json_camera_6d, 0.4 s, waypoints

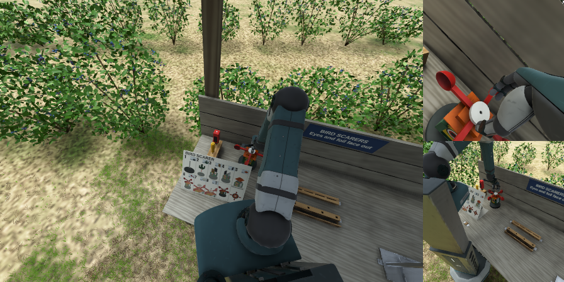R 275 43 1020, 1 59 81, 26 -78 57, 54, tips 15 12 124, 21 81 126, 4 81 125. Base. Camera 1051, 0 -60 -80
{"arm": {"position": [0.275, 0.043, 1.020], "rotation": [-0.964, -0.210, 0.161, 0.265, -0.778, 0.569], "gripper": 0.054, "thumb": [0.015, 0.012, 0.124], "index": [0.021, 0.081, 0.126], "middle": [0.004, 0.081, 0.125]}, "base": [0.000, 0.000, 0.000]}

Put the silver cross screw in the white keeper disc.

{"arm": {"position": [0.275, 0.042, 1.019], "rotation": [-0.962, -0.221, 0.162, 0.274, -0.769, 0.578], "gripper": 0.055, "thumb": [0.015, 0.010, 0.124], "index": [0.020, 0.085, 0.126], "middle": [0.004, 0.076, 0.123]}, "base": [0.000, 0.000, 0.000]}
